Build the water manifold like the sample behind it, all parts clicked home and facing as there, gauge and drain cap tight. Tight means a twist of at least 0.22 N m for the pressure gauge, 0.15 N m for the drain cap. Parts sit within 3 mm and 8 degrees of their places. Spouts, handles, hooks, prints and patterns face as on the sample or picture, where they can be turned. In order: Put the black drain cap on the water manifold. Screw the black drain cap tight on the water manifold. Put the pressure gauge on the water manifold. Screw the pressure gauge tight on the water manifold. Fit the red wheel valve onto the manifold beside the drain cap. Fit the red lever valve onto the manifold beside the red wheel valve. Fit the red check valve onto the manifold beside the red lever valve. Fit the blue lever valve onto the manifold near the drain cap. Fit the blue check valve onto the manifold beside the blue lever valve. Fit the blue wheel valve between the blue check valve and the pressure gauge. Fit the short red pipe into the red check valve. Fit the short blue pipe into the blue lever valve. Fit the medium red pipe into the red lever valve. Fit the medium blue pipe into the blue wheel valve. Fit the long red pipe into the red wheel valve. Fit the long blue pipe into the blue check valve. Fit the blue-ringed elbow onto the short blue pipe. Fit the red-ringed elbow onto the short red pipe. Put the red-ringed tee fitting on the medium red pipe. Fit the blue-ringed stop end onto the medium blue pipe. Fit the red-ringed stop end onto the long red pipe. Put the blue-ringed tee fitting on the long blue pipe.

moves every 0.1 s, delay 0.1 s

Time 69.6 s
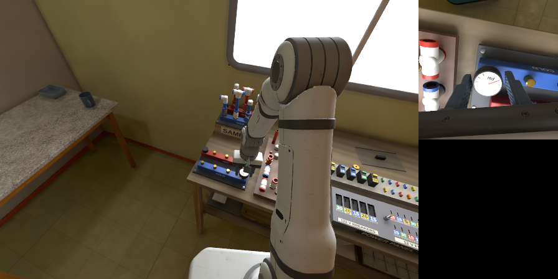C546 R533675365500600500401500513049e535535319

R500499499500500500460
R500499499500500500490
R500499499500500500490
R500499499500501500490
hold
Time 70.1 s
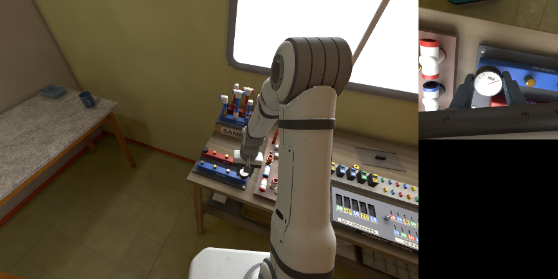C546 R533675365500600500401500513041e535535319

R500499500500500500500
hold
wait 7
R500499499500522500500
R500499499500544499500
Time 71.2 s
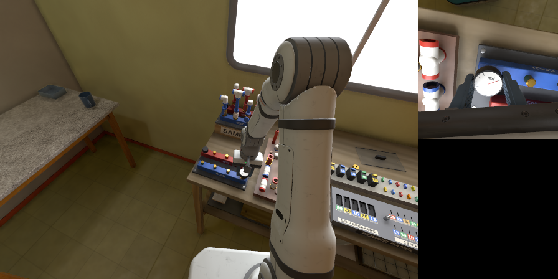C546 R533675365500600500401500513041e535535319

R500499499500557499500
R500499499500558499500
R500499499500558499500
R500499499499558499500
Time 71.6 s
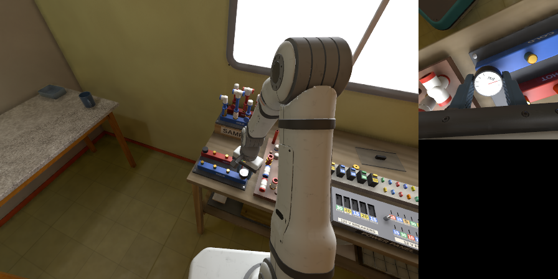C546 R533675365500600500432499573041e535535319

R500499500499557499500
R500499500499557499500
R500499500499558499500
R500499500499558499500
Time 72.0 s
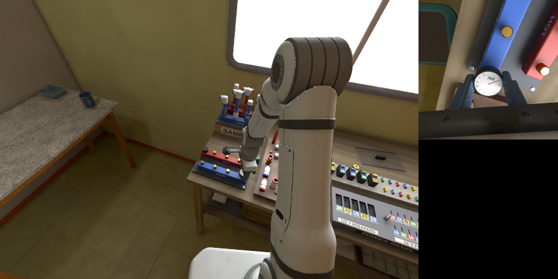C546 R533675365500600501504499600041e535535319

R500499500499558499500
R500499500499558499500
R500499500499558500500
R500499500499558500500
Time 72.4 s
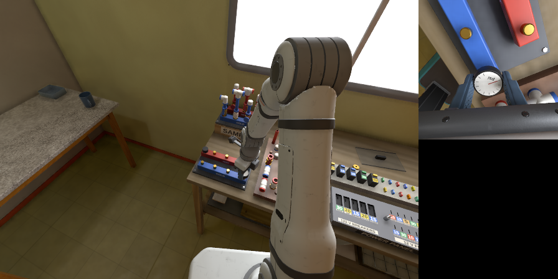C546 R533675365500600501575499566041e534535319

R500499500499558500500
R500499500499558500500
R500499500499558500500
R500499500499558500500
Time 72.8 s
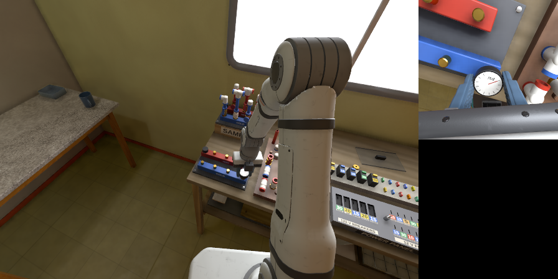C546 R533675365500600500600500493041e535535319

R500499500499558500500
R500499500499558500500
R500499500499558500500
R500499500499557500500
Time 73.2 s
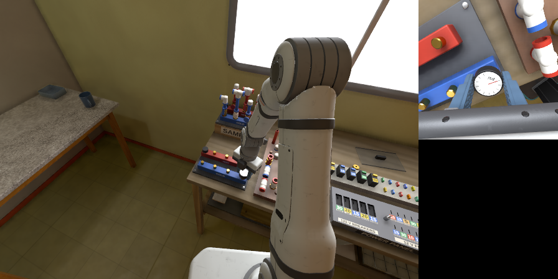C546 R533676365500600500564500423041e535536319

R500499500499557500500
R500499500499558500500
R500499500499558500500
R500499500499558500500
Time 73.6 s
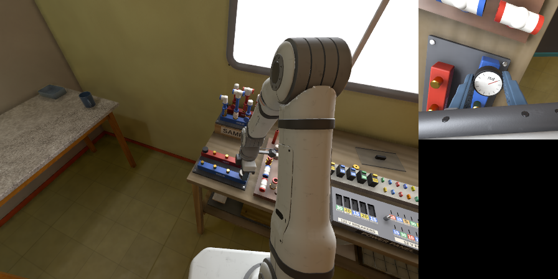C546 R533676365500600500490500401041e535536319

R500499500499558500500
R500499500499555500500
R500499499499542500500
R500499499499528500500
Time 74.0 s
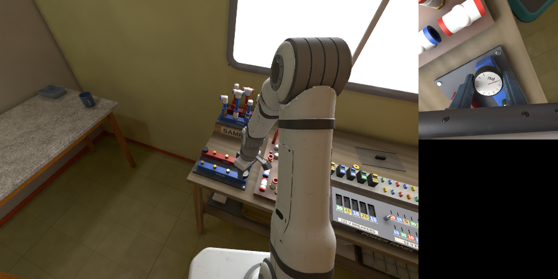C546 R533676365500600501422500437041e535536319

R500499499499519500500
R500499499499517500500
R500499499499517500500
R500499499499517500500
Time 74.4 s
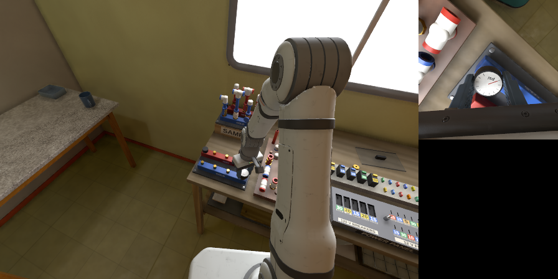C546 R533676365500600501406500466041e535536319

R500499499499511500500
hold
hold
hold
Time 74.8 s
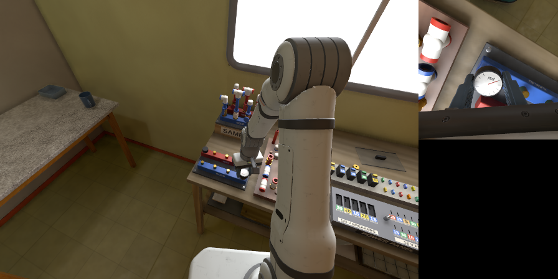C546 R533676365500600501402500480041e535536319

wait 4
R500499499499501500510
R500499499499501500508
hold
hold
R500500500500490500500
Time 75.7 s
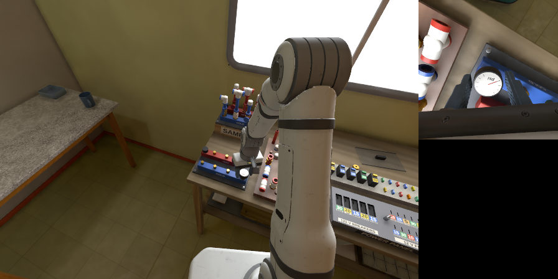C546 R533675365500600500402500481049e535535319

R500500500500471500500
R500500499500456500500
R500500500500450500500
R500500500500450501500
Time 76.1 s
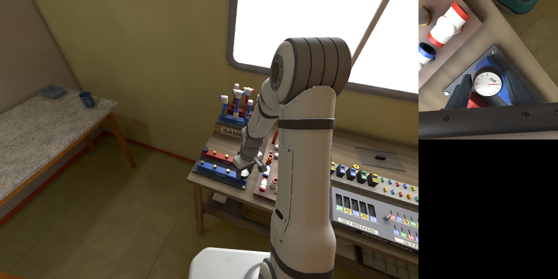C546 R533676364500600500418500442049e535536319

R500500500500450501500
R500500500500460501500
R500500500500478500500
hold
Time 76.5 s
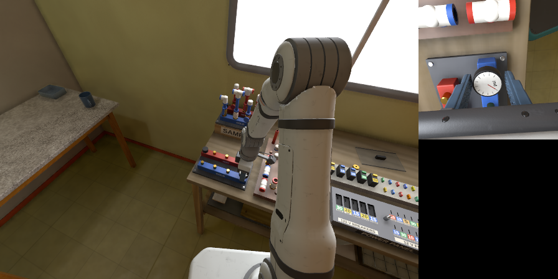C546 R533676365499600500466500406049e535536319

hold
R500499499500501500460
R500499500500501500460
R500500500500500500460
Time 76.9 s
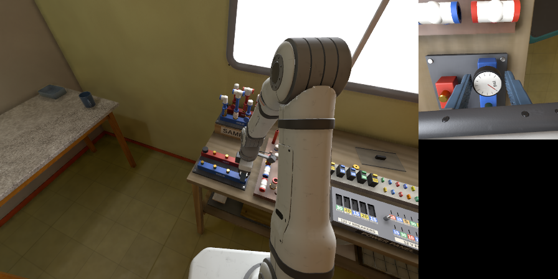C546 R533676364500600500467500405049e535536319

R500500500500500500460
R500500499500500500490
R500500499500500500490
R500500499500500500490
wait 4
R500500499500510500500
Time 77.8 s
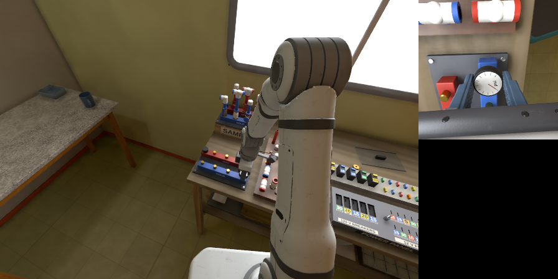C546 R533675365500600500467500405041e535536319

R500500499500518500500
R500500499500516500500
hold
hold
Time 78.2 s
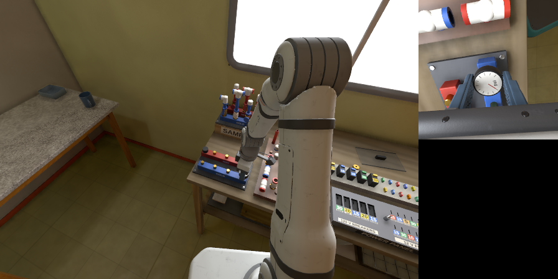C546 R533675365500600500455500411041e535535319

hold
R500500499499504500510
hold
R500500499500503500500
R500500500
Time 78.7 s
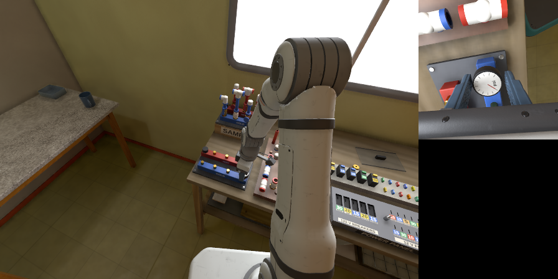C546 R533676365499600500453499412051e535536319

R500494500
R500485500
R506474501500492500488
R517466502500479500500
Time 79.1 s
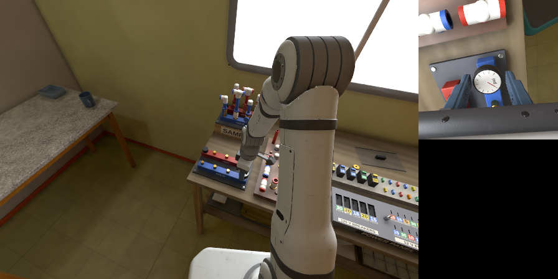C546 R533673364499600500452500413051e535534317

R531467506500468500500
R543478508500463500500
R551489509500461500500
R554496509500461500500
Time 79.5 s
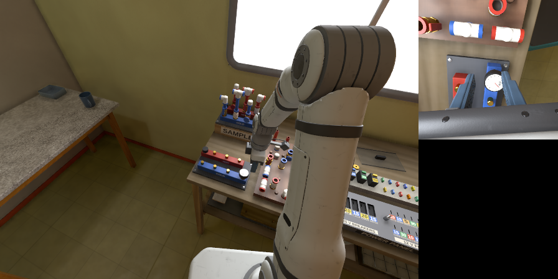C546 R544661367500600500487500401039e540529310

R555497510500461500500
R554497510500461500500
R554498510500461500500
R554500509500461500500
